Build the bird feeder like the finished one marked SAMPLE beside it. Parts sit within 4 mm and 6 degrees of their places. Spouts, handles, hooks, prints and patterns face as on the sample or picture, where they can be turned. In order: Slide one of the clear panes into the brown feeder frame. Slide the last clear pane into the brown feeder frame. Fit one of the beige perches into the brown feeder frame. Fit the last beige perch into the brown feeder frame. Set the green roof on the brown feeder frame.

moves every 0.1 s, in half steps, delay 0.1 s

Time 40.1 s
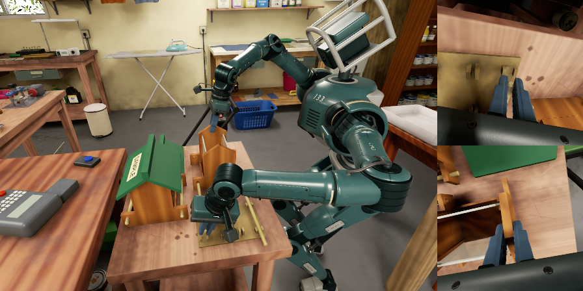C531 R491606456474597496484499599012e552540515 L488636360471594519405474485009e578580340

L500500500500500500500
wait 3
L499502503
L498502505
L498500510
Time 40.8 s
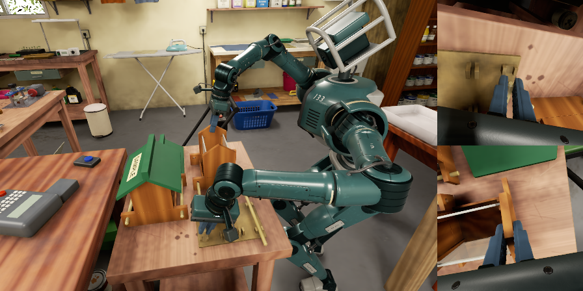C531 R491606456474597496484499599012e552540515 L488636360471594519405474485009e579580340

L499500514
L497500515
L498500513
L498500510
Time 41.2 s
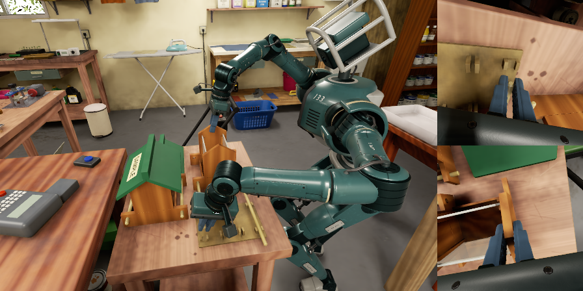C531 R491606456474597496484499599012e552540515 L487636363471594519405474485009e578580340

L499500507
L499500503
hold
hold
L498500505
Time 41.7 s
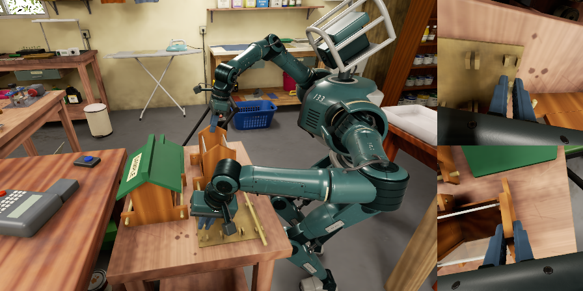C531 R491606456474597496484499599012e552540515 L487636364471594519405474485009e577580341

L499502514
L495502530
L492502545
L490502558e479482511
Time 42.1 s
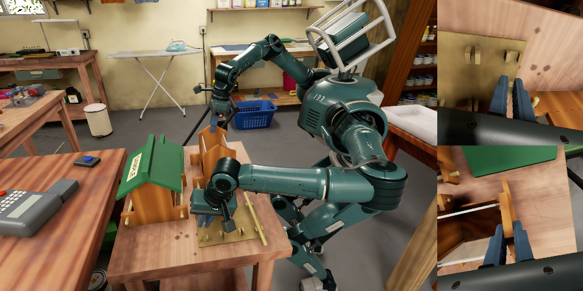C531 R491606456474597496484499599012e552540515 L487636368471594519405474485009e576579341

L490502562
L490502562
L489504560503500501500
L491502555
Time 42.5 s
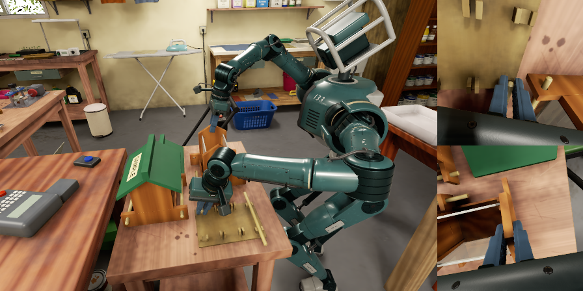C531 R491606456474597496484499599012e552540515 L484637382471594519405474485009e569576345

L491502548503500501500
L494502540
L496502534502500499500
L495500532
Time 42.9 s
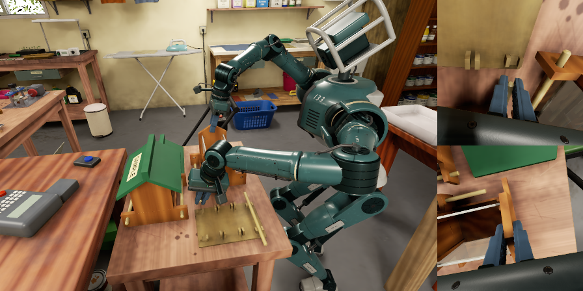C531 R491606456474597496484499599012e552540515 L483637392471593520405474484009e565575347

L495500530
L496500522
L497500515
L498500510
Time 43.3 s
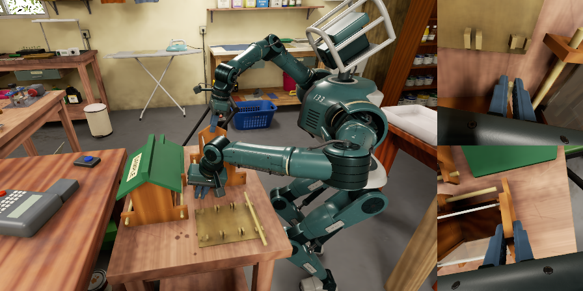C531 R491606456474597496484499599012e552540515 L482637397471593521405474484009e563574349

hold
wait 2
L500498500
L499498503
L498498508
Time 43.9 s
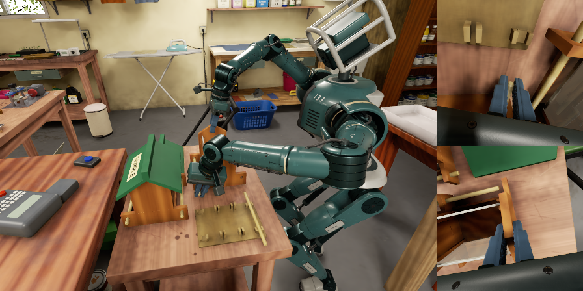C531 R491606456474597496484499599012e552540515 L482637398471593521405474484009e562574349

L498498513501500502500
L497500520
L495500525
L495500530
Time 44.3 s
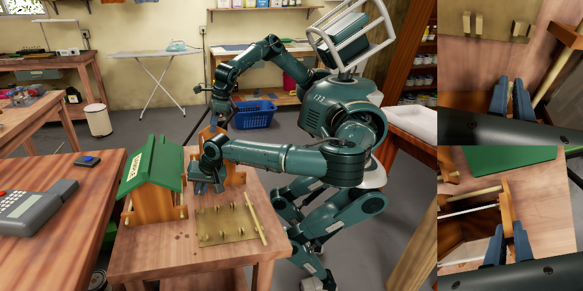C531 R491606456474597496484499599012e552540515 L481637401470593521405473484009e561573350

L495500530
L495500525e483486516
L497498520e490490510
L498498510e494496506
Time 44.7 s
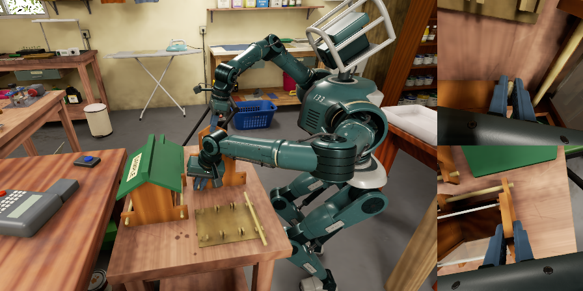C531 R491606456474597496484499599012e552540515 L480637407470593521405473484009e557571353

hold
hold
hold
L499500498500500500513
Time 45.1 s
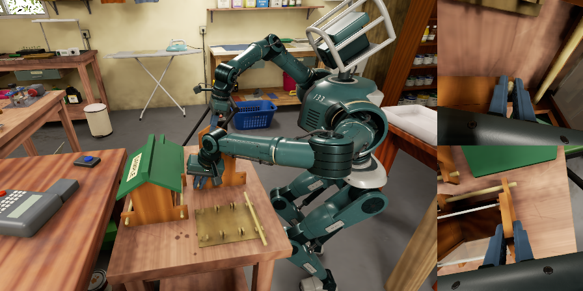C531 R490606456474597496484499599012e552540515 L480637409470593521405473484009e556571354

hold
hold
hold
hold
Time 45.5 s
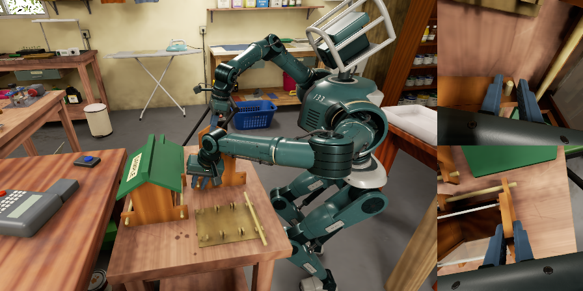C531 R490606456474597496484499599012e552540515 L480637408470593521405473484022e556571354

hold
L501496497
L503490494
L508486485
L515484476501500497500
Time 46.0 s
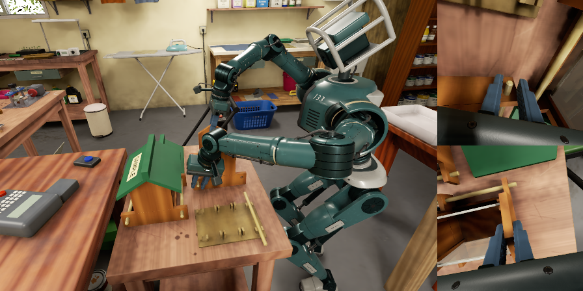C531 R490606456474597496484499599012e552540515 L480636408470593521405473484022e557571353

L524482464502500495500
L536484453502500495506
L548488441501500493500
L557492433502500490500
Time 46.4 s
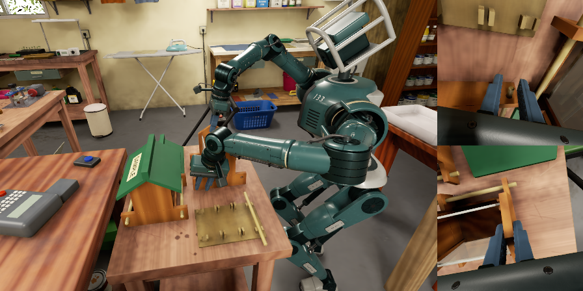C531 R490606456474597496484499599012e552540515 L485633400473594522404476484027e564572349

L566498428501500488500
L570502424502500487500
L570504424502500487500
L570504424502500487500
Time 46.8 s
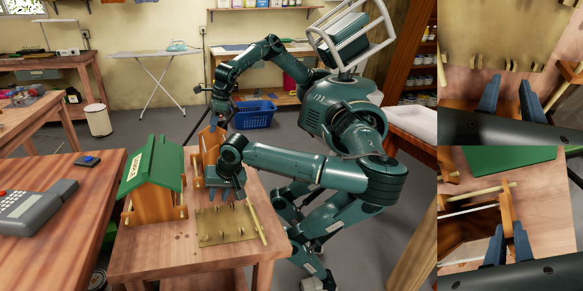C531 R490606456474597496484499599012e552540515 L501631383481595523403485484028e582580339

L571506426502500487500
L570506424502500487500
L570506426500500487500
L563506432501500488500
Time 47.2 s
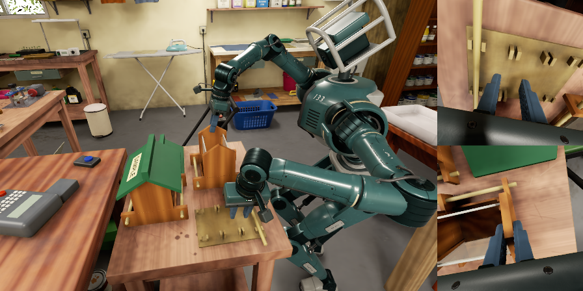C531 R491606456474597496484500599012e552540515 L516632367489596525402493483028e596589336

L553506442502500490500
L543504452500500491500e528524501
L530504468499500494500e519520501
L518502479e510514502
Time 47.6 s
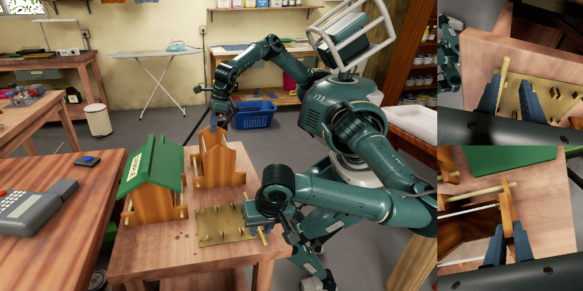C531 R491606456474597496484500599012e552540515 L526633356495596526401499484028e602593336

L509502491501500497500
hold
L500500500
hold
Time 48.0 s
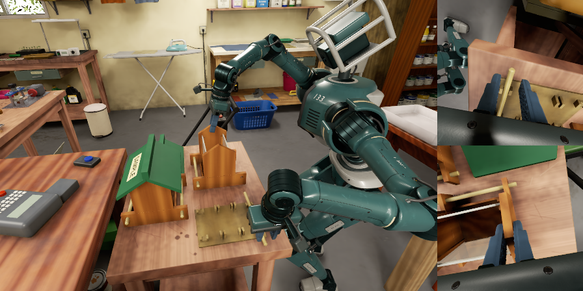C531 R491606456474597496484500599012e552540515 L528633353497596526401501484028e604595336

L500500500
L500508500
L500516500
L500526500
L500530500
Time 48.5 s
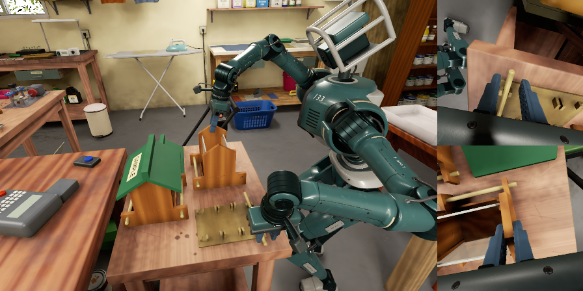C531 R491606456474597496484499599012e552540515 L528636353497596526401501484028e604595336

L499526498498498501500
L499520498
L502510499500500500500
hold
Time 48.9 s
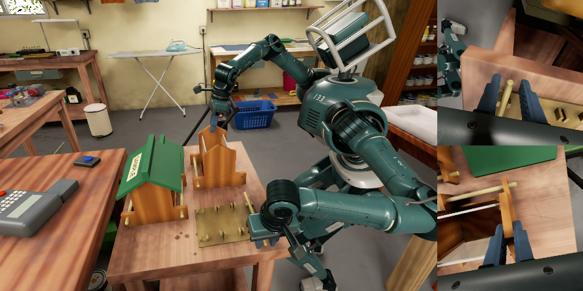C531 R491606456474597496484499599012e552540515 L528641353497597525402501483028e605595336

L500500500
L498500501500500500472
hold
L500500500
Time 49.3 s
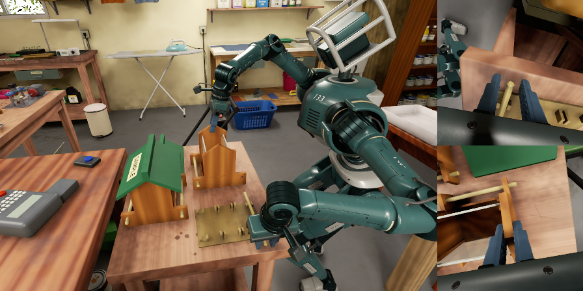C531 R491606456474597496484499599012e552540515 L528641353497597526401501483019e605595336

hold
hold
hold
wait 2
L500494500
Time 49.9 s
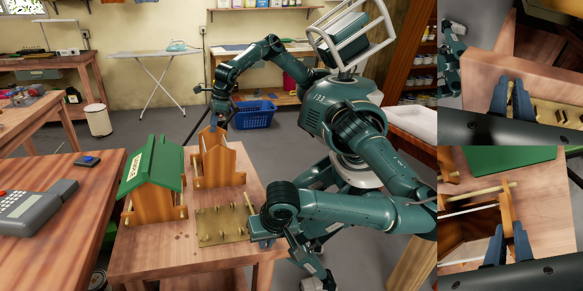C531 R491606456474597496484499599012e552540515 L528641353497597526401501483009e605595336

L501488502
L498486510
L497486520
L497484529
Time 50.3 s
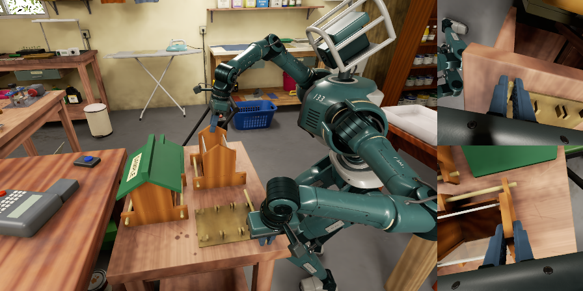C531 R491606456474597496484499599012e552540515 L528638355497597526401501483009e604595336

L497486536
L496492539
L496498539500502500500
L496502531
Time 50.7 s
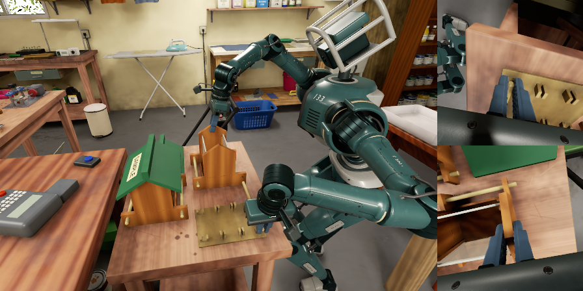C531 R491606456474597496484499599012e552540515 L527636362497597525401501483009e603593336

L497504524
L500502513
L500500504
hold
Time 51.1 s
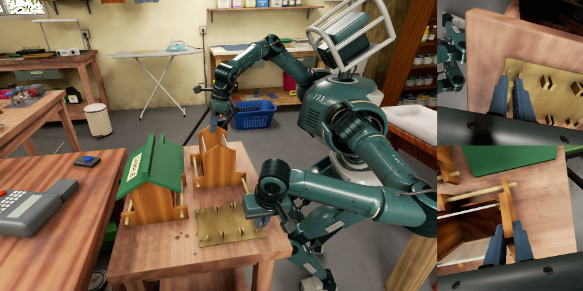C531 R491606456474597496484499599012e552540515 L527637367497597525401501484009e602592336

hold
L500500500
L499500503
L498500508
L497500511
L498500513
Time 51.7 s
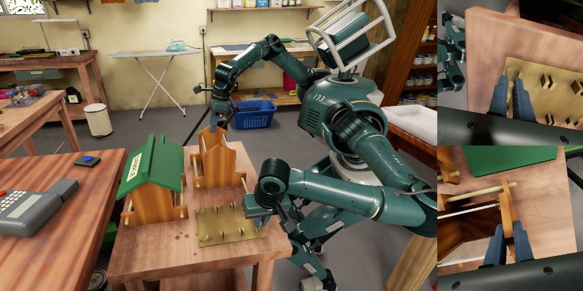C531 R491606456474597496484499599012e552540515 L527637367497597525401501484009e601592336

L499500514
L499500514
L498500510
hold
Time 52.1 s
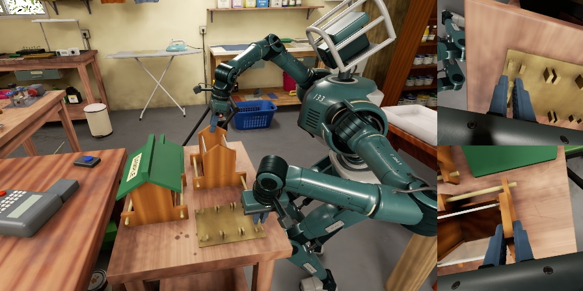C531 R491606456474597496484499599012e552540515 L526637370497597525401501484009e600591336

hold
L500500500
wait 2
L498500505
L497500515
L496502531
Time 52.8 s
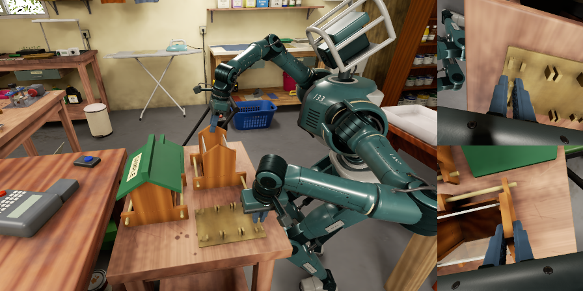C531 R491606456474597496484499599012e552540515 L526637371497597525401501484009e600591336

L494502544
L491500555
L488498563
L489498565
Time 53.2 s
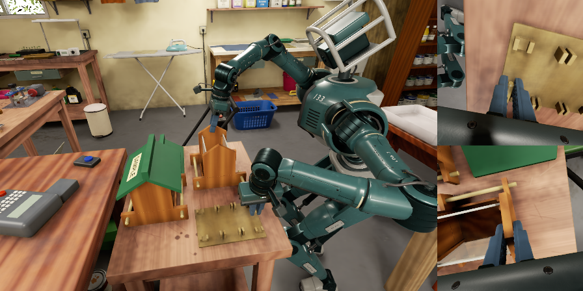C531 R491606456474597496484499599012e552540515 L524637382497597525401501484009e593587336

L490500562
L491500555
L493500547
L493498538e475476509
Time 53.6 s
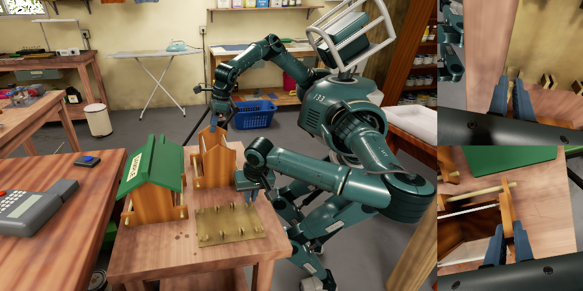C531 R491606456474597496484499599012e552540515 L522637394497597525401501484009e585583338

L493498533e475476509
L494498531
L496502531
L497500524
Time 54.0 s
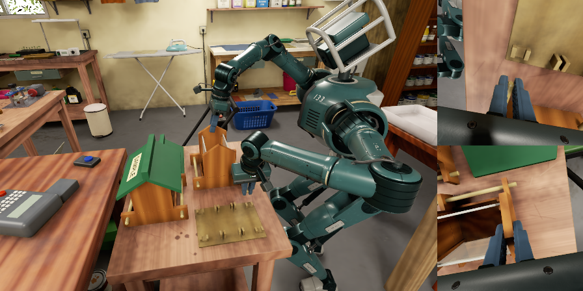C531 R491606456474597496484499599012e552540515 L521637401497597525401501484009e581579339

L496500518
hold
hold
hold
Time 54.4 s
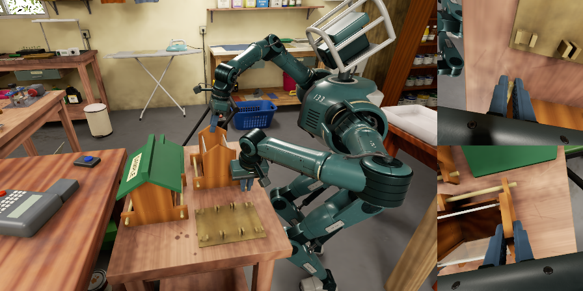C531 R491606456474597496484499599012e552540515 L521637405497597525401501484009e578577341

L500500500500498500500
L500498504
L498498510
L499500514
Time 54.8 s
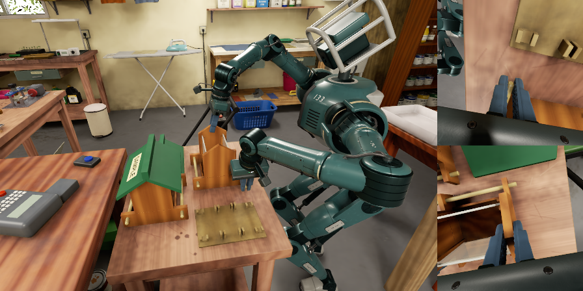C531 R491606456474597496484499599012e552540515 L521637406497597525401501483009e578577341

L497500520
L497500524
L495500528
L495500530
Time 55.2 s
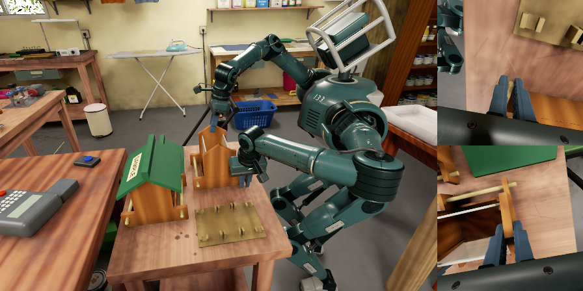C531 R491606456474597496484499599012e552540515 L520637410497597525401501483009e575576342

L495500525
L497500520
hold
hold
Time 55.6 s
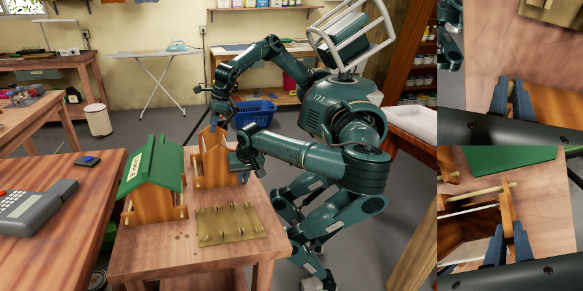C531 R491606456474597496484499599012e552540515 L519637415497597525401501483009e570573345

hold
R500500500500500500524 L500500500500500500513
hold
hold
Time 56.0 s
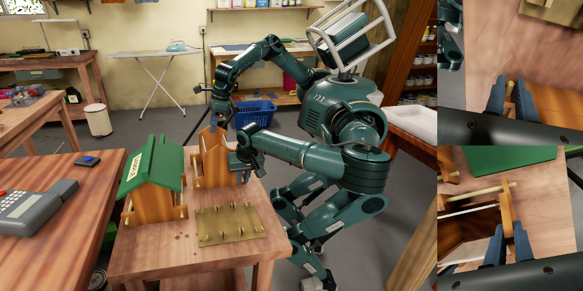C531 R491606456474597496484499599017e552540515 L519637415497597525401501483019e570573345

hold
hold
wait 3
R500492500 L501494497
R500482500 L501486493
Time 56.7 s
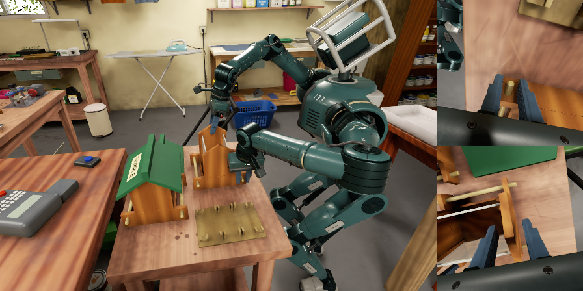C531 R491606456474597496484499599036e552540515 L519637415497597525401501483022e570573345

R500466500 L501474488
R500456500 L501460486
R500450500 L503440485
R500452500 L503424485
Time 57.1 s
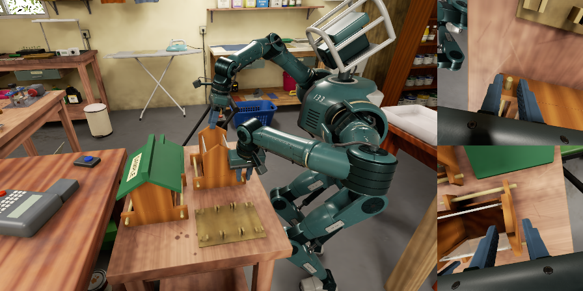C531 R490600456474597496484499599036e553539515 L519631413497597525401501483022e572573344

R500462500 L501412486e510476502
R500472500 L501406488
R500484500 L502402490
L502404492
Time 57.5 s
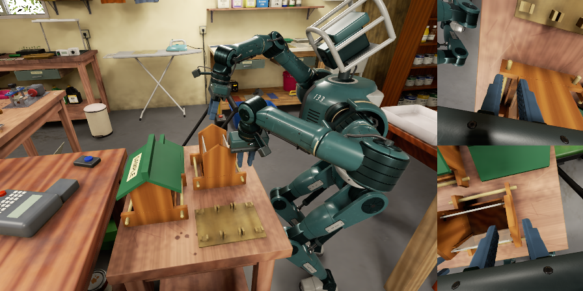C531 R490591456474597496484499599036e555537514 L519610410497597525401501483022e575568344

L503414494
L502428495
L500450496e500474509
L501468497e501482506
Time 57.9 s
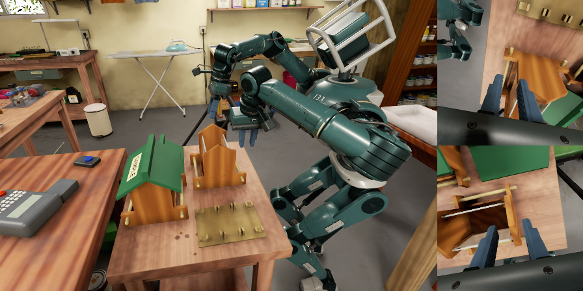C531 R490590456474597496484499599036e555537514 L520594408497597525401501483022e574564345

L502484499
L500496500
hold
hold
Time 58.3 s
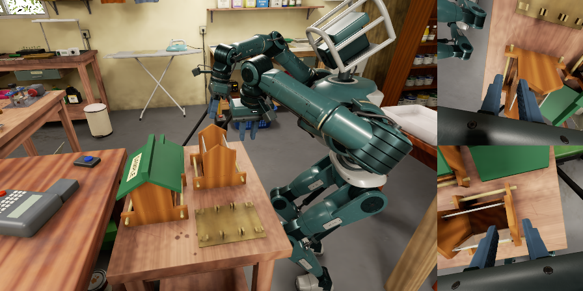C531 R490591456474597496484499599036e555538514 L520590408497597525401501483022e574562346

B501500499
B509498490
B524496475
B538495461
B543494456
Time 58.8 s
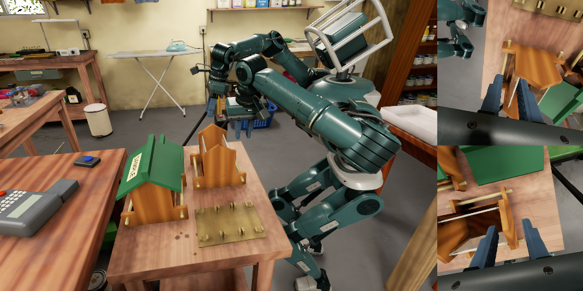C531 R487590461474596497487499599036e552537517 L514590412497597526401501486022e566562349

B536495463
B522497478
hold
hold
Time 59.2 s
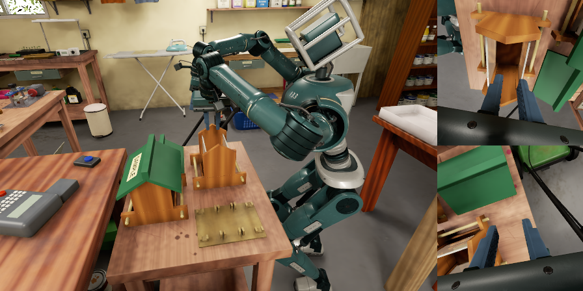C531 R470591480474597500498500600036e542538528 L492590428501597525400502497022e538562359

hold
hold
hold
hold
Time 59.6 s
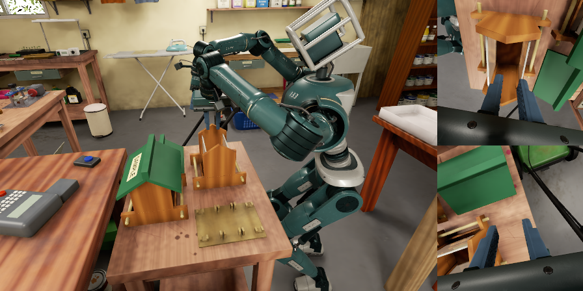C531 R471591479474597500498499600036e543538528 L494590427500597525400501497022e539562359

R503500510 L493504504500500500522
R505500522 L484508508
R507500539 L472516515497498499500
R510500549 L460522519
